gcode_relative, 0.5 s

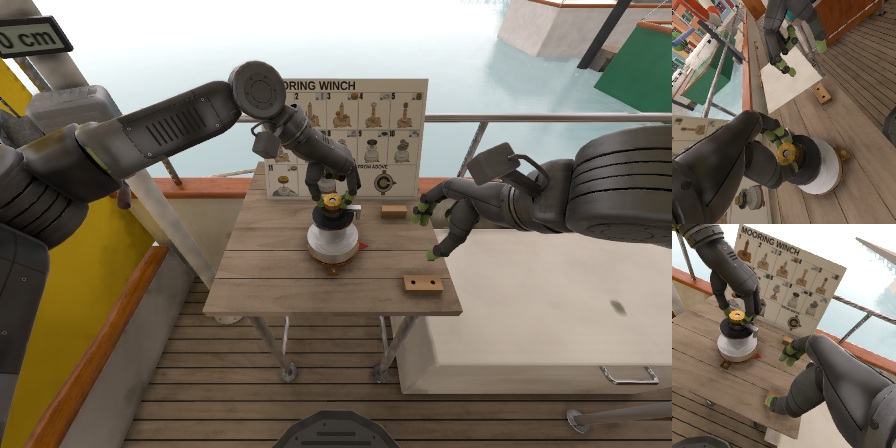R 408 -144 172, 0 34 -94, 100 1 0, 56, tips 15 11 124, 24 83 126, 6 82 125, -10 40 66, -22 40 59. L 517 6 148, 0 0 -100, -9 100 1, 27, tips 16 -24 124, 24 -66 125, 6 -66 125, -10 -40 59, -22 -40 54. Base. Head 0 38. Camera 156 -1 471, 68 0 -74, 0 -100 0

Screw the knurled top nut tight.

T1 G91 G1 X0.0 Y-0.8 Z-0.1 A0.0 B0.0 C0.0 S56.7
T2 G91 G1 X-0.3 Y-0.3 Z0.5 A-0.1 B-0.2 C-40.5 S12.0
T2 M100 (little) -0.4 -0.9 -1.8
